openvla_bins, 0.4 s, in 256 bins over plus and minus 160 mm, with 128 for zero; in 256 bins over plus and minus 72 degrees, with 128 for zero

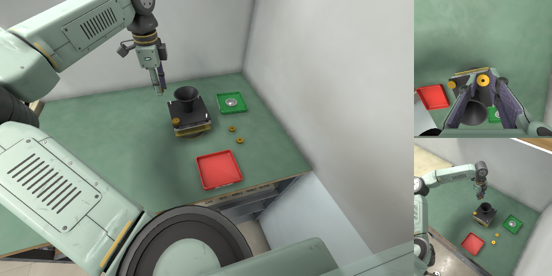R -163 -171 569, 0 61 79, -10 -79 61, 24. Base. Head -15 52. Camera 520, 0 -62 -79

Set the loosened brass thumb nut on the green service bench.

99 169 133 128 175 187 32 128 128 128 128 128
